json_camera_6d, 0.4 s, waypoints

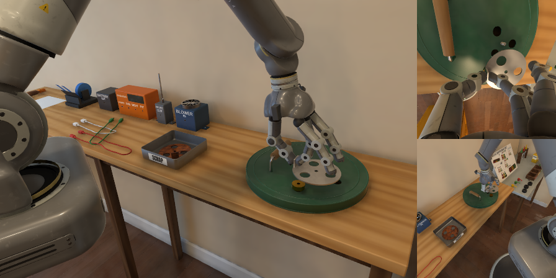R 212 43 765, 22 91 34, 77 5 -64, 0, tips 0 -10 175, 30 94 176, 0 10 177, -30 95 176. Camera 1379, -8 -89 -44
{"arm": {"position": [0.212, 0.043, 0.765], "rotation": [0.600, -0.405, 0.690, 0.769, 0.052, -0.637], "gripper": 0.000, "thumb": [0.000, -0.010, 0.175], "index": [0.030, 0.094, 0.176], "middle": [0.000, 0.010, 0.177], "ring": [-0.030, 0.095, 0.176]}}

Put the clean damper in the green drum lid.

{"arm": {"position": [0.235, 0.034, 0.793], "rotation": [0.599, -0.407, 0.690, 0.769, 0.050, -0.638], "gripper": 0.000, "thumb": [0.000, 0.017, 0.159], "index": [0.030, 0.094, 0.176], "middle": [0.000, -0.031, 0.150], "ring": [-0.030, 0.095, 0.176]}}
